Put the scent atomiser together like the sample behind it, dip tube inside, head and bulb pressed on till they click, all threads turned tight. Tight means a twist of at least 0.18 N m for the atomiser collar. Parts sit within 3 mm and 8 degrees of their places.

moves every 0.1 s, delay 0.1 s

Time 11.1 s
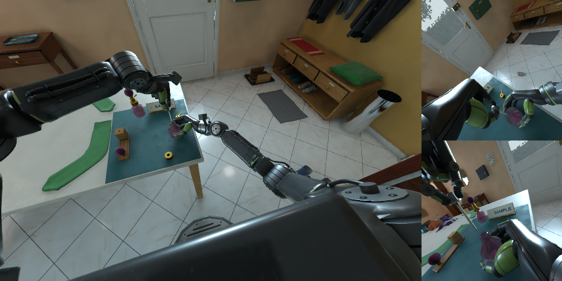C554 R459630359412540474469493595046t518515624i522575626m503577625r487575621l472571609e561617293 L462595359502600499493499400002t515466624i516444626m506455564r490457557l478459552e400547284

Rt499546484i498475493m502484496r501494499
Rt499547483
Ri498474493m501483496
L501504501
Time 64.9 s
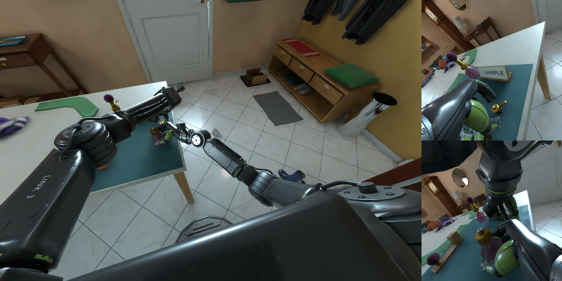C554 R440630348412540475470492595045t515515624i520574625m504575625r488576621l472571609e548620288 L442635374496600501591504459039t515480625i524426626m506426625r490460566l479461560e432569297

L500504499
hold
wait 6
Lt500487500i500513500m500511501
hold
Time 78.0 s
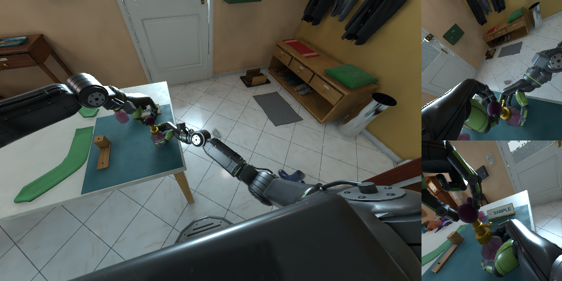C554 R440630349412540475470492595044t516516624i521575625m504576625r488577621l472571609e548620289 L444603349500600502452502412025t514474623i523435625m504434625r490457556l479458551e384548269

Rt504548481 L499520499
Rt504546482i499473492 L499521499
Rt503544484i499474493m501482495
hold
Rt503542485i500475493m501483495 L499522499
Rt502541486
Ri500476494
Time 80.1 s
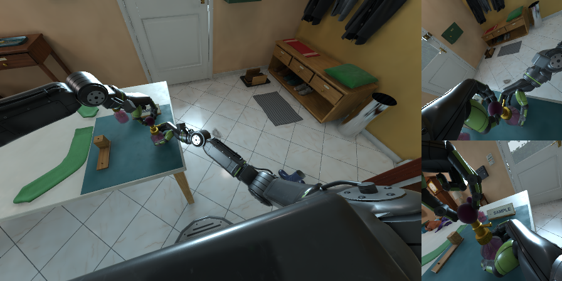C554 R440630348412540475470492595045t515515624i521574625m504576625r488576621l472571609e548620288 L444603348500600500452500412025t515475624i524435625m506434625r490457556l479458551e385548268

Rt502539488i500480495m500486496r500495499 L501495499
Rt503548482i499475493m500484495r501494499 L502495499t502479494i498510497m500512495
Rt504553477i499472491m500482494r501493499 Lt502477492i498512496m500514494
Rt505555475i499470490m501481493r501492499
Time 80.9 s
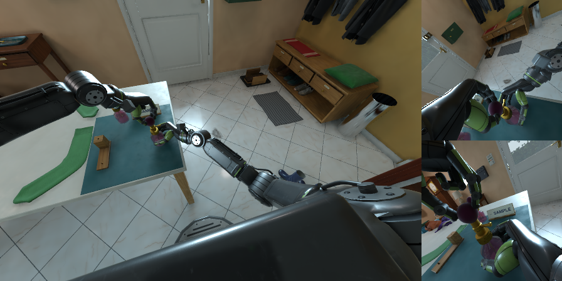C554 R440630348412540475470492595044t516516624i521574625m504576625r488576621l472571609e548620288 L444602348500600500452500412025t515474624i524435625m506433626r490457556l479458551e385548268

hold
Rt503549481i499473492m500483495r500493499 Lt502479494i498510497m499513495
Rt501524495i499488498m500492498r500497500 Lt501490498i499505499m500506498
Rt500499500i500501500m500501500r500501500 Lt500501500i500499500m500499500
Rt500498500i500502500m500502500r500503500l500503500 Lt500502500i500497500m500497500
Rt500496500i500504500m500504500r500505500l500505500 Lt500504500i500496500m500495500
Rt500489499i500512500m500513500r500512500l500517500 Lt500513500i500487500m500487500r500501502l500501501
Rt499481499i500520500m500519500r500518500l500520498 Lt500514500i500485500m500486499r500502506l501502505
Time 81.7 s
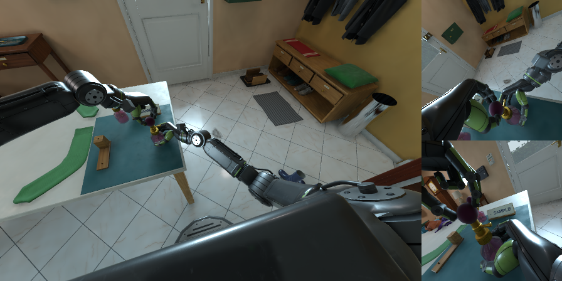C554 R440630348412540475470492595050t516513624i521577625m504579625r488579622l472574609e548620288 L444602348500600500452500412031t515476624i524431625m506430626r490457556l479458551e384548268

Rt499487500i500514500m500512500r500512500 Lt500510500i500489500r500501505l500501504
Rt499495500l501506498 Lr500501503l501502504
Rt500502501l500503499 Lm500499500r500500502l501502503
Rt500502500 Ll500502503
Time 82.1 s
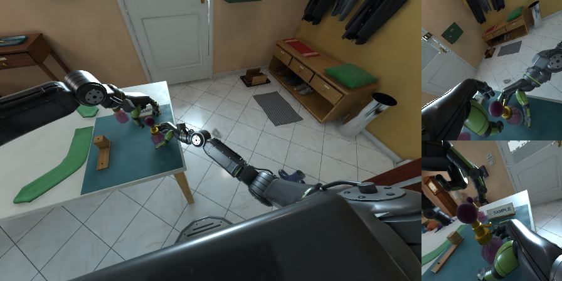C554 R440630348412540475470492595083t515497624i521595626m504595625r488595622l472593607e548620288 L444602348499600500452500412058t515489624i524417625m506416625r490459561l479460555e384548268

R508495501e508498505 L502490499r500500502l500500502
R517491504l500501500e519496510 L502477499r500500502
R528486507e527495511 L499466495l500500501
R536482509e531494509 L493463488r500500502l500500501
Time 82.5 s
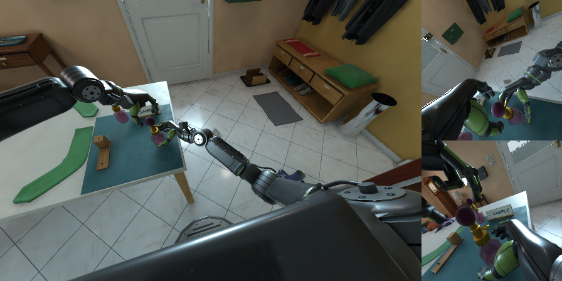C554 R444629349412540475470492595081t515499624i521594626m504594625r488595622l472595607e553619290 L444597348500600500452500412058t515490624i524417625m506416625r490459564l479461558e385546268

R538477510 L486468479
R536473509 L480476471r500501501
R530474507 L480484471r500501501
R523478505 L483489476
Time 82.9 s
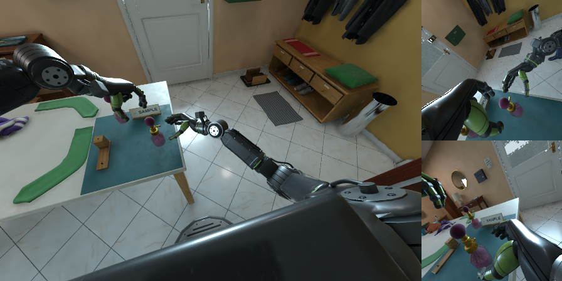C554 R459620353412540475470492595081t515499624i521594626m504594625r488595622l472595607e565616293 L437584340499600500452500412058t515490624i524417625m506416625r490459565l479461559e379541258

R514486503 L490494485
R506494501
hold
hold
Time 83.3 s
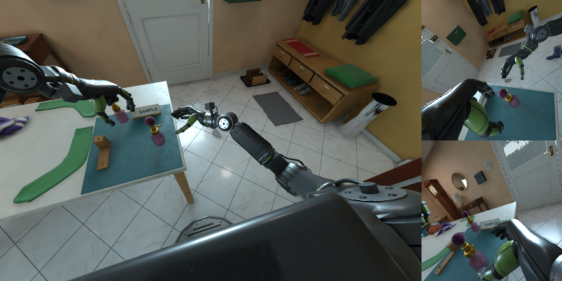C554 R466614355412540475470493595081t515499624i521594626m504594625r488595622l472595607e571614295 L432581333499600500452500412058t515490624i524417625m506416625r490460566l479461559e376541252

L501499499
hold
hold
hold
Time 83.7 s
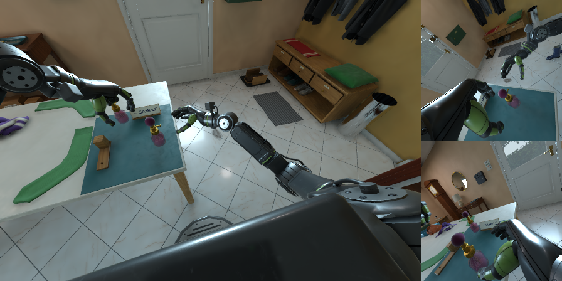C554 R466614355412540475470492595081t515499624i521594626m504594625r488595622l472595607e571614294 L432581333499600500452500412058t515490624i524417625m506416625r490460566l479461559e376541251

hold
hold
hold
hold
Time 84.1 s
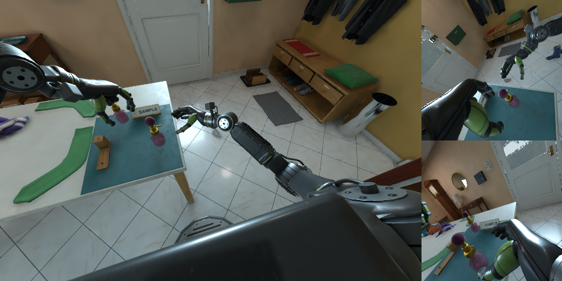C554 R466614355412540475470492595081t515499624i521594626m504594625r488595622l472595607e571614294 L432581333499600500452500412058t515490624i524417625m506416625r490460566l479461559e376541252

done
